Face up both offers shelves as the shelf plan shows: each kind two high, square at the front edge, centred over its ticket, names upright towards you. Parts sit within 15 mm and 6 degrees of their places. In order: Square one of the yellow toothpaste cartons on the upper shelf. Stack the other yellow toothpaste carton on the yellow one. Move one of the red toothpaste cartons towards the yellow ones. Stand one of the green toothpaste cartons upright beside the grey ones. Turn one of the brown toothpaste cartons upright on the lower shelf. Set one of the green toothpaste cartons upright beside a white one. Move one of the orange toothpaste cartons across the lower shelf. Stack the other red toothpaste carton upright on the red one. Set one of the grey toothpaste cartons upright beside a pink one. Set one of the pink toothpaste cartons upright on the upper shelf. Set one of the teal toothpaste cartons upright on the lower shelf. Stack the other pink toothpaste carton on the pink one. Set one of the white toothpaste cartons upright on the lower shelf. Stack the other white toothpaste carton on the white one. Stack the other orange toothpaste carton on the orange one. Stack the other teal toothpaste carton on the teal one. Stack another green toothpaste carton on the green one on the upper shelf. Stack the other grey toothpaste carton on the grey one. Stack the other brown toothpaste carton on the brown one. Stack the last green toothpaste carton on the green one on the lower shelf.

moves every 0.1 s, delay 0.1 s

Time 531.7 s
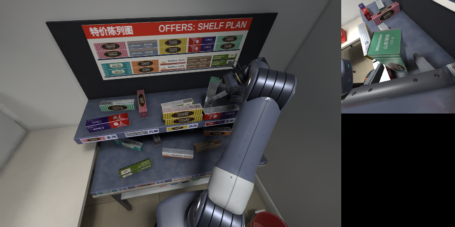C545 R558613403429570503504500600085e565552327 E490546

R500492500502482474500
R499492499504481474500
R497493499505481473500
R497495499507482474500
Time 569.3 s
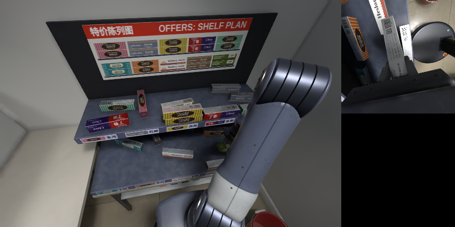C545 R582671354500600510525510404037e560539310 E490546

R532519500502503483500
R524515499501503486500
R521513498501503489500
R518512499501502491500
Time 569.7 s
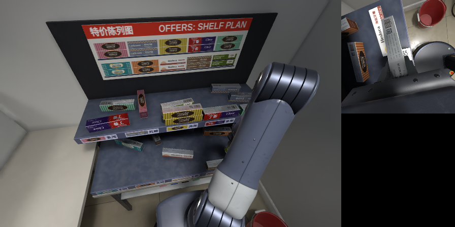C545 R594678354522597512523507403037e564544317 E490546

R516512499500502491500
R516511498500502491500
R516511498501502492500
R518513498501502491500
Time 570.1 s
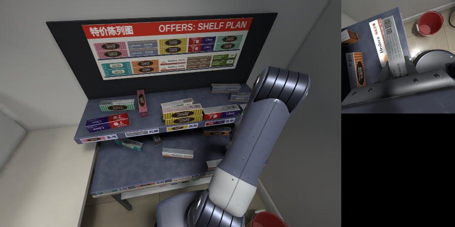C545 R602683353537592512520505402037e567549322 E490546

R520515499500502490500
R523517499500502489500
R524520498501502487500
R523521499501501488500
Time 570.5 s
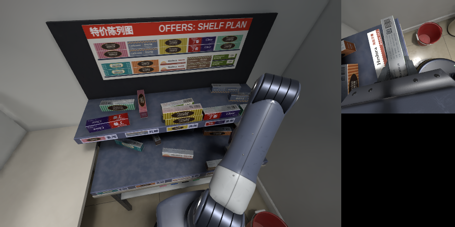C545 R612691353551586511518502402037e572557329 E490546

R519520500500500490500
R511512500500500494500
hold
R499500499
